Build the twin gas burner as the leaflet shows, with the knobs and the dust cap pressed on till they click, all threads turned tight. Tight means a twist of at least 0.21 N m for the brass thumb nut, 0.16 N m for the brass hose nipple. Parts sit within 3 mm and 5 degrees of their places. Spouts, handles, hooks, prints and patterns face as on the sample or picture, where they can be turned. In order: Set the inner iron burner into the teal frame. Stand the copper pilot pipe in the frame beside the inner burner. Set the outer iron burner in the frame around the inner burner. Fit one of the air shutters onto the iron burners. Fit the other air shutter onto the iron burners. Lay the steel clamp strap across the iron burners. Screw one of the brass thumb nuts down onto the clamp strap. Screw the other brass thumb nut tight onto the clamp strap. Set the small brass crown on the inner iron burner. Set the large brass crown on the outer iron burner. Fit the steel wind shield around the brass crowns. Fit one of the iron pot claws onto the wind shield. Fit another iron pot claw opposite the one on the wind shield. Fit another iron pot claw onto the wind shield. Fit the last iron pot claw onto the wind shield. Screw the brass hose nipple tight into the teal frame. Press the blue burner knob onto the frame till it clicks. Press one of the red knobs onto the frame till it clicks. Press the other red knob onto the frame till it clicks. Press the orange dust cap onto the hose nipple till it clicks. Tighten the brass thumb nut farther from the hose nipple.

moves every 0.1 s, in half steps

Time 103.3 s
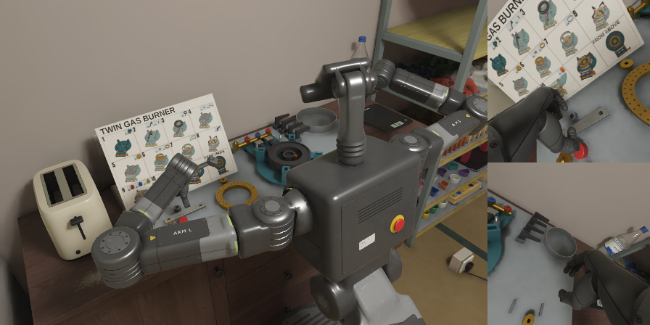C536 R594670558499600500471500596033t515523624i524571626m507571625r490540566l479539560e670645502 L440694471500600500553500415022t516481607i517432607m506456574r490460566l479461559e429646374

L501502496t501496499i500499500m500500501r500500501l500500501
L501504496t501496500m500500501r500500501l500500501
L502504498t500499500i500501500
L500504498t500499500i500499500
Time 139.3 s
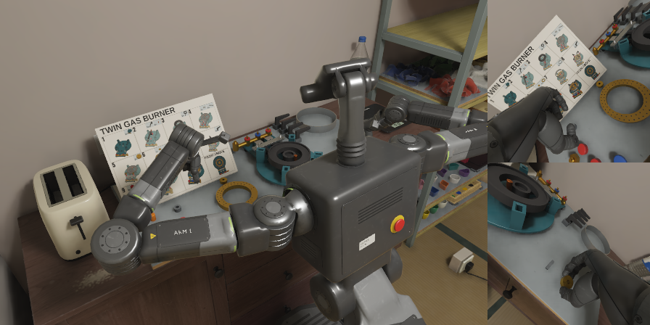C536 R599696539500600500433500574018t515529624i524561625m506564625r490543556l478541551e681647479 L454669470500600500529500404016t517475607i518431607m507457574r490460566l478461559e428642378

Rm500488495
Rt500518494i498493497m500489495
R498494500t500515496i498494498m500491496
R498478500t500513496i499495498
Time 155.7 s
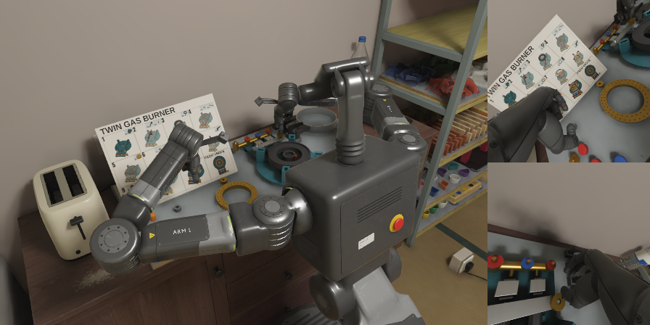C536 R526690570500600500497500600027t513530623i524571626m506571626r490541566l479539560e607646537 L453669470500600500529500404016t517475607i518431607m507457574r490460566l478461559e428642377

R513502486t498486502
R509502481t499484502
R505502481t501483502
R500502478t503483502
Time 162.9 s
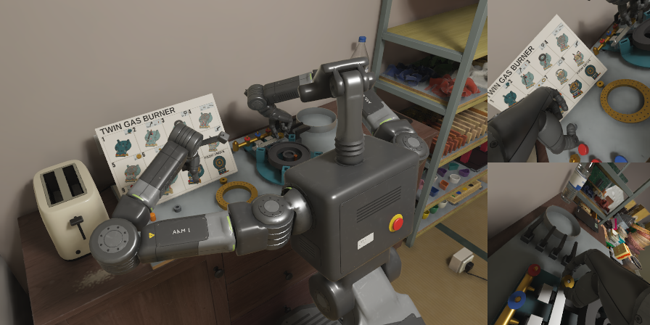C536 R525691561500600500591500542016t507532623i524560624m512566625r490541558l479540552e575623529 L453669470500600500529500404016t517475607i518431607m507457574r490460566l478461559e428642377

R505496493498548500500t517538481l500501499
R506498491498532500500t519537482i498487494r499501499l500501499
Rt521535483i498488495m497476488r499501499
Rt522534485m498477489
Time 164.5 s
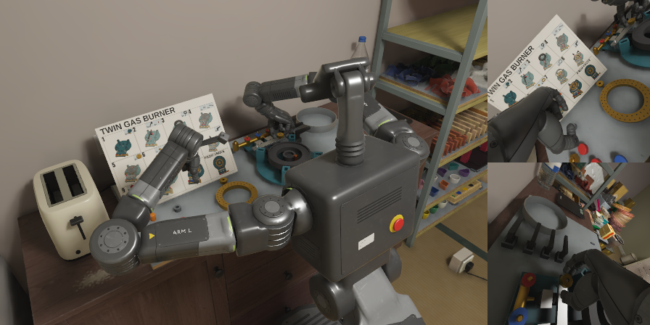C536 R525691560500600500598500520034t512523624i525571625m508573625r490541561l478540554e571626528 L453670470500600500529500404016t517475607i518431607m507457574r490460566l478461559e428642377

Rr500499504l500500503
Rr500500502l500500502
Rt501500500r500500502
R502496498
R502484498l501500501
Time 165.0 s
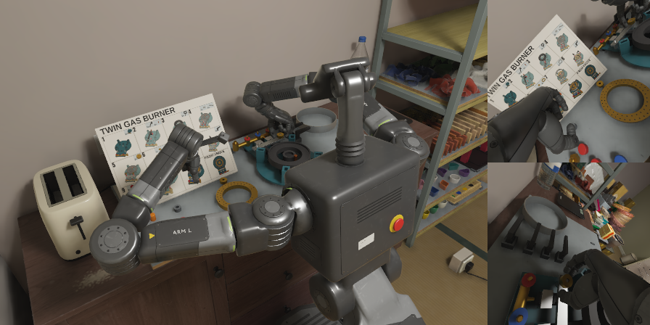C536 R525691561500600500598500520033t515523624i524571626m507571625r490540565l478540558e571626528 L453669470500600500529500404016t517475607i518431607m507457574r490460566l478461559e428642377

R502470498
R502464500
R502466500
R502478498
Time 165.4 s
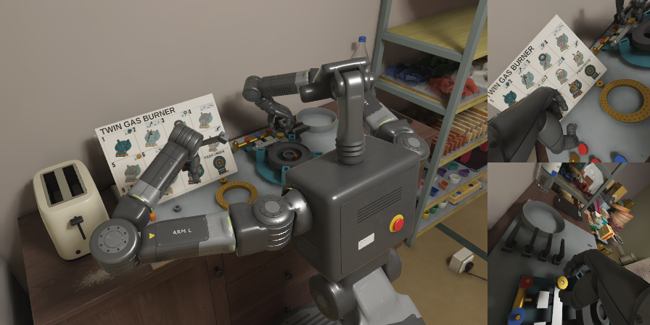C536 R525685561500600500598500520033t515523624i524571626m507571625r490540566l479540559e572623528 L453669470500600500529500404016t517475607i518431607m507457574r490460566l478461559e428642377

hold
hold
hold
Lt501500501i499499503m500500502
Lt501505508i499492511m499499512
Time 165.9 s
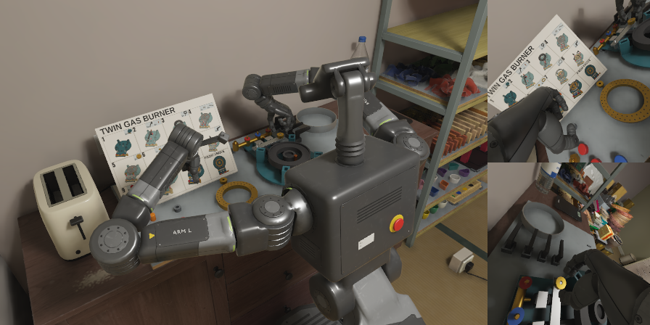C536 R525684560500600500598500520033t515523624i524571626m507571625r490540566l479540559e572623528 L453669470500600500529500404016t517475608i517430610m506457575r490460566l478461559e428642377

Lt500519516i501478517m498490532
Lt499530515i505469513m499462546
Lt500530506i505477504m501439535
Lt498518500i505489499m502455517
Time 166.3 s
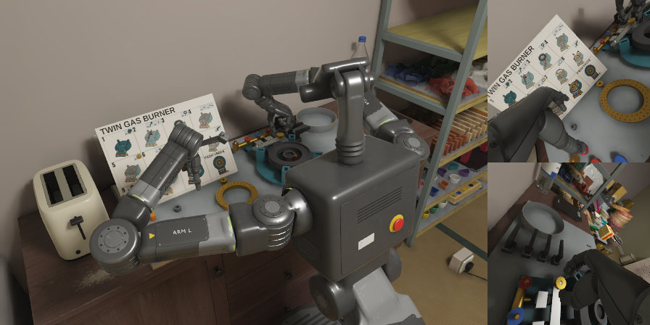C536 R525684560500600500598500520033t515523624i524571626m507571625r490540566l479540559e572623528 L453669470500600500529500404089t517508624i521399626m506409626r490460566l478461559e428642377

Li503496499m501473502
Lm500491499
Lt500501500
R504490499 L505500505500492500500t500492501i500505501m500503499
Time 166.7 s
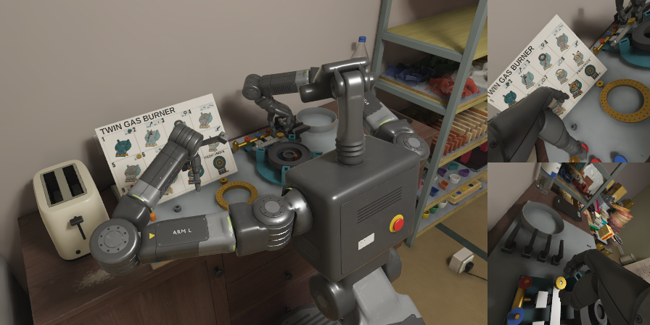C536 R525684560500600500598500520033t515523624i524571626m507571625r490540566l479540559e572623528 L453669470500600500529500404096t515512623i523395625m506394625r490460566l478461559e428642377

R508474499500496500500 L511506518500472500500t500489501i500511501m500510500
R522460500500486500500 L518516534500452500500t500486501i500511500m500512500
R553456499500466500500e566432495 L525522545500438502500i500507499m500512500e490478606
R584462496500446500500e606422496 L528524550500430502500i500508499m500512500e498478628
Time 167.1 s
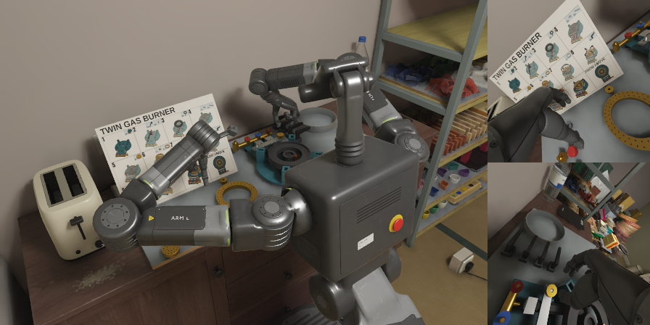C536 R532677561500600500593500536033t515523624i524571626m507571625r490540566l479540559e579616528 L456674478500600500561500421072t515496627i523409626m506409625r490460566l478461559e426640391

R603472494500434500500e636442499 L528520552500426502500i500511500m500512500e508482638
R605484492500428500500e650472500 L530524552500426500500t500498498i501511500m500512500e521484638
R605488494498426500500e659498495 L528526552500426500500t500492500i501512500m500512500e534464628
R603488492498426500500 L526524551500426500500t500489500i500505500m500505500e546450620
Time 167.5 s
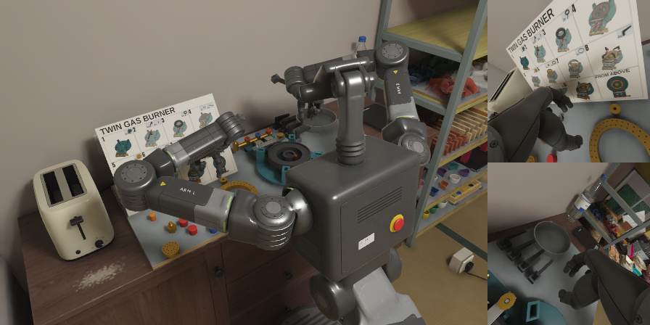C536 R554674560500600500563500577033t515523624i524571626m507571625r490540566l479540559e609608527 L461679488500600500593499462052t515491625i524424626m506424625r490460566l478461559e429635418

R605486492500428500500 L526522551500424500500t500489500i500505500m500504500e558440612
R603486492500428500500e669554461 L526524549500426500500t499500500i500501500m500501500e563444604
R601488491500428500500e667588450 L524524549502426502500t500496499i500506499m500505499r500499499l501500499e573450594
R603490492500428500500e657618436 L524528551500426500500t500497500i500501500m500501500r500499500l501500500e578462587
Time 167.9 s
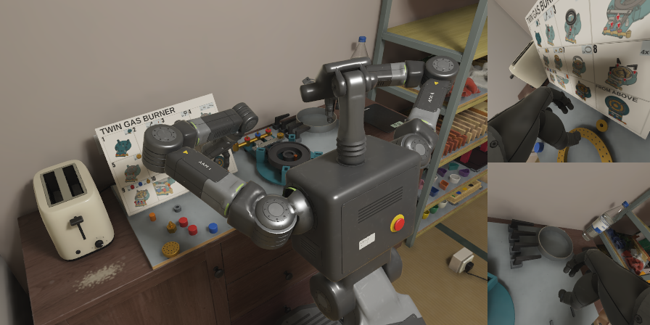C536 R575671559499600500517501599033t515523624i524571626m507571625r490540566l479540559e645619520 L467685499500600500599500514041t515484624i524428625m506428625r490460566l479461559e442624440

R605486492500428498500 L524526551500426500500t500495500e583466584
R595488492500434498500 L519532544502436500500t500495500i500501500m500501500e575482572
R572488492502448498500 L511536528502456500500t500498500i500499500m500499500e549502547
R546496494500466498500 L504536513502476500500i500499500
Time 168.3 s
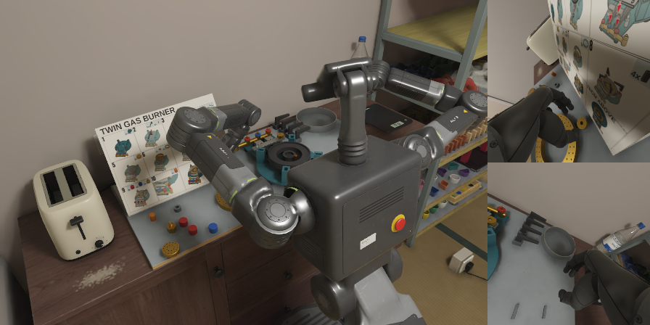C536 R592670558500600500475500597033t515523624i524571626m507571625r490540566l479540559e667642505 L470692507500600500586500551037t515480624i524427625m506427625r490459566l479461559e456620455

R519494497500484500500 L499518504
R505496497500494500500 L498506498
hold
hold
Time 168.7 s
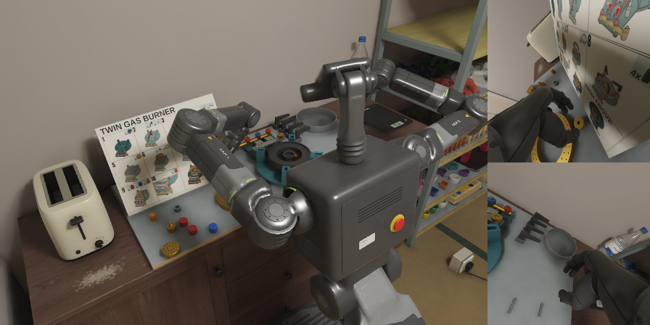C536 R594669558500600500470500595033t515523624i524571626m507571625r490540566l479540559e669646502 L470694508500600500585500553038t515480624i524427625m506427625r490459566l479461559e457622456

hold
R500498498
hold
hold
R499498496
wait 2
R498496498 L500510500
L500522500500500498500
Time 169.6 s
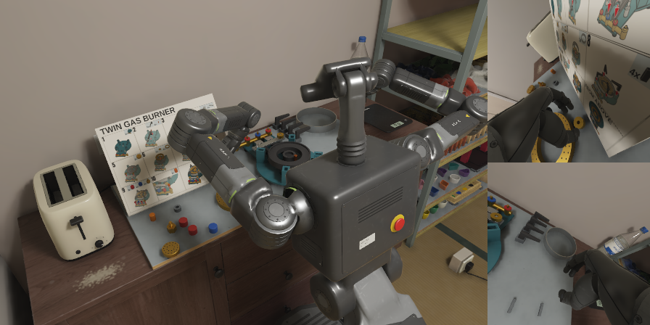C536 R594669558500600500470500596033t515523624i524571626m507571625r490540566l479540559e669646502 L470694508500600500585500553038t515480624i524427625m506427625r490459566l479461559e457622456

L500532500
L500534500t500497500i500503500m500503500
L500532498t500492500i500508500m500508500
L500526498t500497500i500501500m500501500
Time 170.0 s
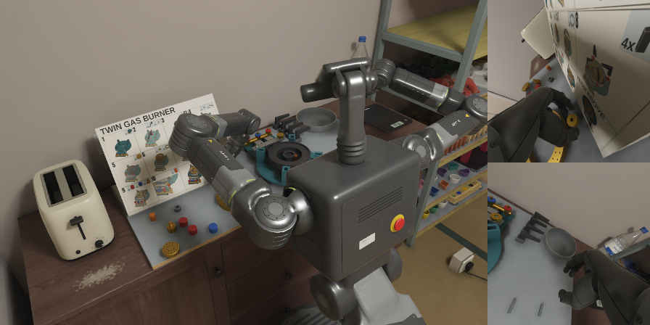C536 R594669558500600500470500596033t515523624i524571626m507571625r490540566l479540559e669645502 L470701508500600500585500553031t515477624i524430625m506430625r490459566l479461559e457627458

L499514496t500491498i499504499m500504499r500500498l500500499
L498504498t500497500i500505500m500504500r500501500l500500501
L498498498t500497500i500504500
Lt500503500i500504500m500499500r500500501l500500501
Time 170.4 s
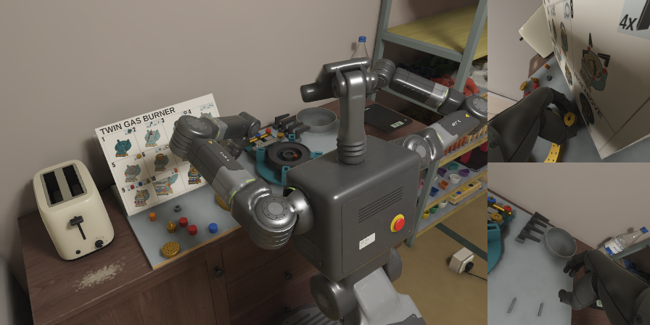C536 R594669558500600500470500596033t515523624i524571626m507571625r490540566l479540559e669645502 L470703508500600500585500553022t515472624i524435625m506434626r490460566l479461560e457628458

Lt500494499i499502500m500502499r500499499l500500499
L500496498t501486496i499505498m500506497r500500497l500500497
L500484498m500507498r500500497l501500497
L498470498i499505498r500500497l501499497
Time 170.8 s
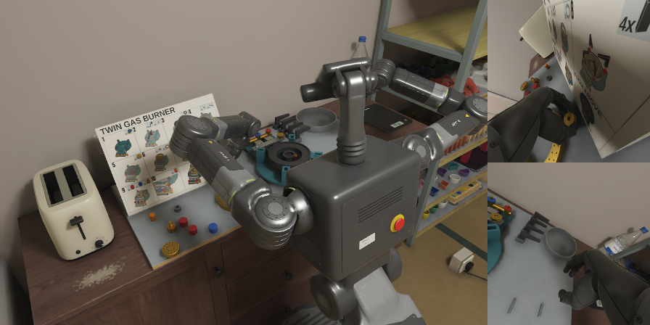C536 R594669558500600500470500596033t515523624i524571626m507571625r490540566l479540559e669646502 L471703508500600500585500553019t515470623i523436625m506434625r490460563l479461558e457627458

L499462496t501488497i499507498m500508498r500500497l501499497
L501462496r500500497
L500474498r500500497l500500498
Lt501485496m500508497r500500497l500500498
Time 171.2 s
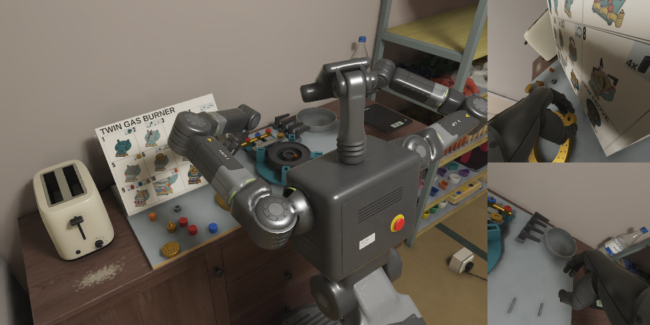C536 R594669558500600500470500596033t515523624i524571626m507571625r490540566l479540559e669645502 L471696508500600500585499553019t515470624i523437624m506435625r491460560l479460554e457624457

L498498498t502483495i499507498m500509496l500500498
Lt502481494i499508498m499510496r499499498l500499498
hold
hold
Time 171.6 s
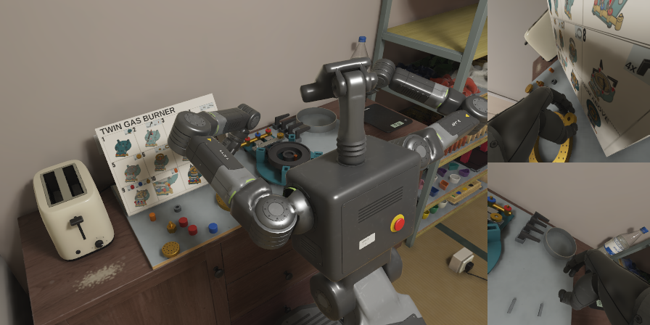C536 R594669558500600500470500596033t515523624i524571626m507571625r490540566l479540559e669646502 L470696508500600500585500553018t515470624i523437625m506435625r490459557l479459552e457624456

L500478498r500499499l500499499
L500454498e509470495
L509426506500504500500e519456495
L524414516500508500500r500498499e538440501
